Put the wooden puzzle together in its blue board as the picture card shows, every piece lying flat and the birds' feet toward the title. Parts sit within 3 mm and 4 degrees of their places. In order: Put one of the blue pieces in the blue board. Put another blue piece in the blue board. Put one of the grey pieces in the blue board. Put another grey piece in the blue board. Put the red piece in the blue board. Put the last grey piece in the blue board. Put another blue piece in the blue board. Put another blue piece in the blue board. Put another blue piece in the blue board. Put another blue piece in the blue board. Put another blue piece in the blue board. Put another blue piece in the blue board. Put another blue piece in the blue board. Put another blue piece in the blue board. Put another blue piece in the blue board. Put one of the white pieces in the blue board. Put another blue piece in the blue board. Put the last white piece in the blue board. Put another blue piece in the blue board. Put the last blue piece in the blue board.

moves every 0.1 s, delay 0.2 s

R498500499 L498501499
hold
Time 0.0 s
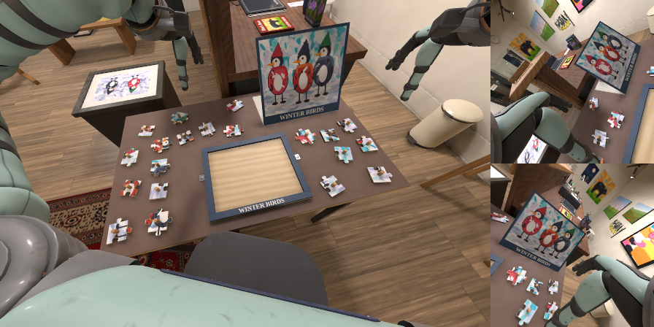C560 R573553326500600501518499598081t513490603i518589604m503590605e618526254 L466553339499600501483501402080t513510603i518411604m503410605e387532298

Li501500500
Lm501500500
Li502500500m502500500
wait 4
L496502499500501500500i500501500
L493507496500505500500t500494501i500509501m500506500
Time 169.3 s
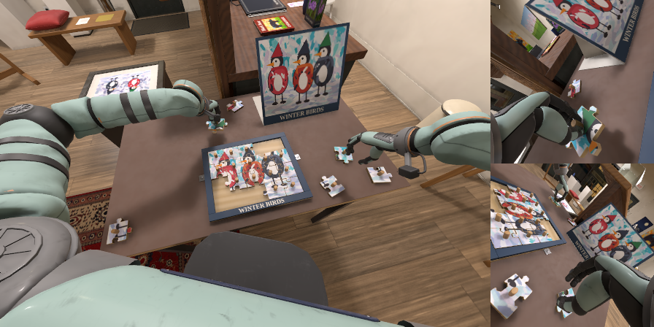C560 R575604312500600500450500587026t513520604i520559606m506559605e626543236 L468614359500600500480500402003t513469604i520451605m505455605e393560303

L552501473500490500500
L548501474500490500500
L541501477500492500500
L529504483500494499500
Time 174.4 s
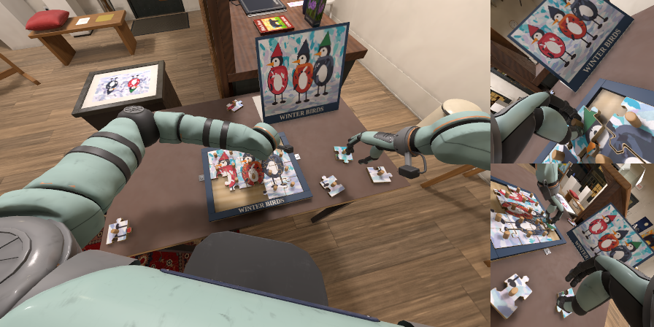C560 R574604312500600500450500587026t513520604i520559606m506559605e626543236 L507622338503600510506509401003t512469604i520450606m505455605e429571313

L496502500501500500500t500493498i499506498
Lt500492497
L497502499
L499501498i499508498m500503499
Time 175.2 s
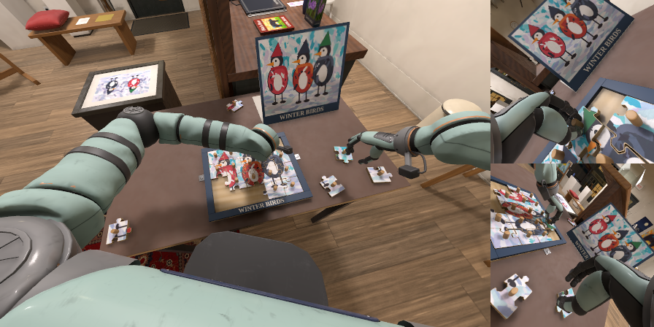C560 R574604312500600500450500587026t513520604i520559606m506559605e626543236 L507623338503599510506510401002t512468604i521451606m505456605e429571313

L498504501
L498505500
L498504500t502491497
hold
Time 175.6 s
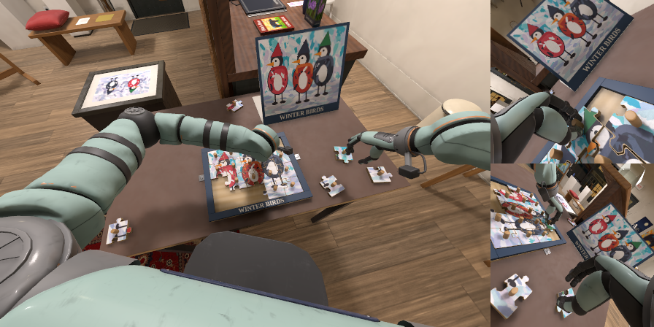C560 R574604312500600500450500587026t513520604i520559606m506559605e626543236 L507624338503599510506510401002t512469604i521451606m505456605e429572313

hold
L498501499t501492498
Lt501496499i499503499m500501500
Lt500501500i500499500m500499500
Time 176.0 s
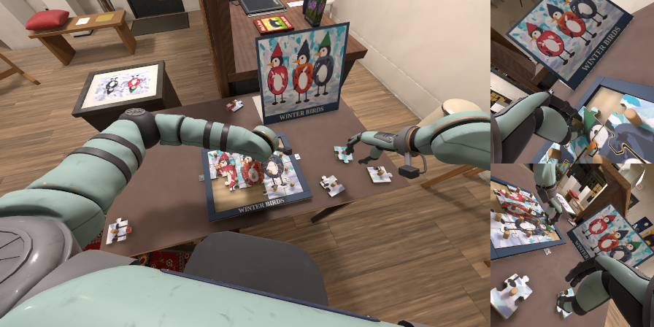C560 R574604312500600500450500587026t513520604i520559606m506559605e626543236 L507624338503599510506510401002t512469604i521451606m505456605e429572313

hold
L499501500t500502500i500499500m500498500
Lt500502500i500498500m500497500
L499498500t500504500i500497500m500496500
L499490499t500511500i499492499m500487500
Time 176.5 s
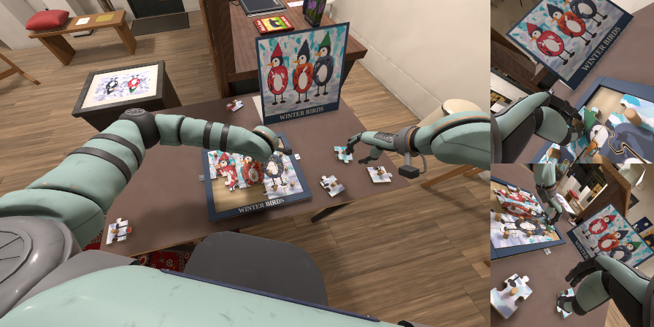C560 R574604312500600500450500587026t513520604i520559606m506559605e626543236 L507625338503599510506510401006t512470604i521449606m505455605e429572313

L498481499t501509500
L498472500
L498468500e514481507
L498473500e515482506
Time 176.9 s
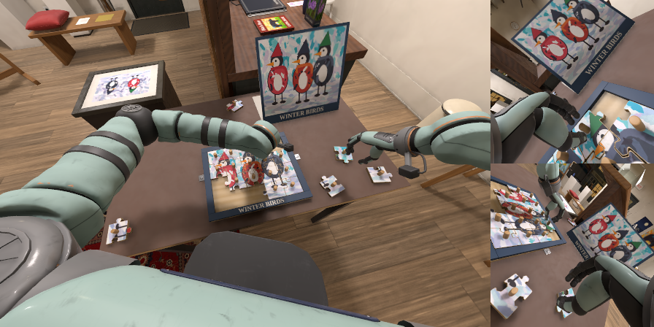C560 R574604312500600500450500587026t513520604i520559606m506559605e626543236 L507618338503599510506510401024t512479604i520442605m505443605e429570313

L498481500
L499491500
L499498500
hold
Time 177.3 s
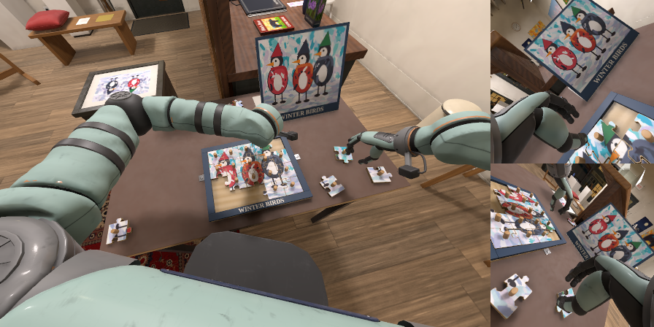C560 R574604312500600500450500587026t513520604i520559606m506559605e626543236 L507607338503599510506510401027t513481604i520441605m505441605e428563315

hold
Le515510498
Le515528493
Le516540488
Le519543485
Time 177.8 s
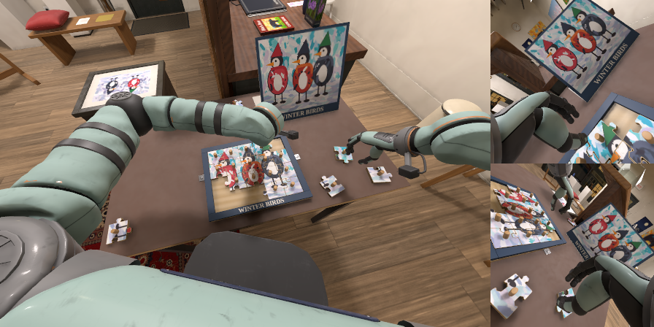C560 R574604312500600500450500587026t513520604i520559606m506559605e626543236 L507607338503599510506510401027t513481604i520441605m505441605e428565315

Le522542482
Le523533484
hold
hold
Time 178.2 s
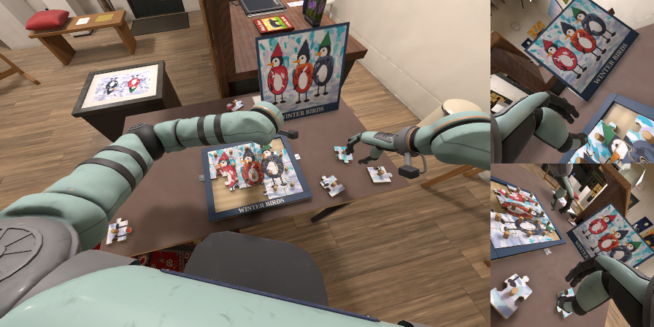C560 R574604312500600500450500587026t513520604i520559606m506559605e626543236 L507607338503599510506510401027t513481604i520441605m505441605e430583308

R502501493500496500500 L503502496500505500500
R508501486500492500500 L510503492500511501500
R516501477499488500500 L518503486500518502500
R523502470499484500500 L525504481499524502500
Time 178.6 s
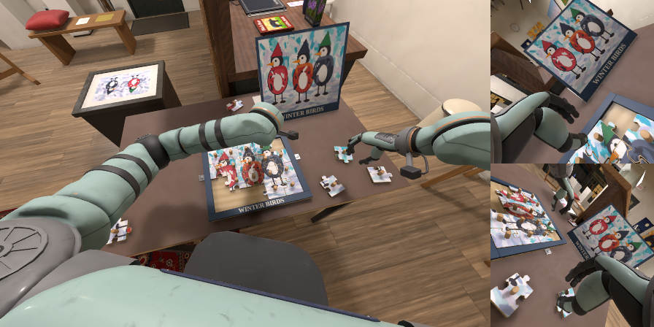C560 R575604311500600500448500585026t513520604i520559606m506559605e626542234 L508607337503599510503510401027t513481604i520441605m505441605e431586306

R529501465500481500500 L530504478499528502500
R532500463500480499500 L533505476499531502500
R533500462500479499500 L534506476499532502500
R532500464500479500500 L532506477498532502500
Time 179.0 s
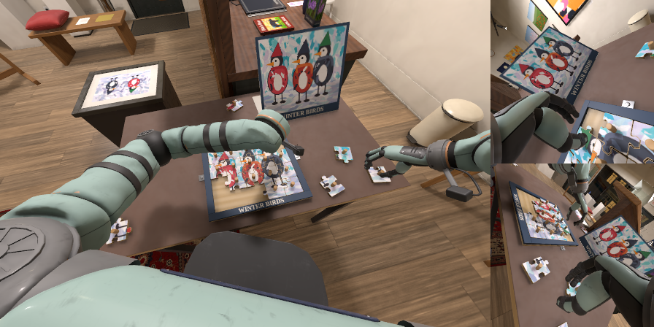C560 R587604299500600500430500571026t513520604i520559606m506559605e626533221 L519609330502600508469509405027t513481604i520441605m505441605e433584308

R526500470500483500500 L528504479498528502500
R520500476499487500500 L524504482499524501500
R516500480499488500500 L523504483499522500500
R513500483499490500500 L527504480498526501500
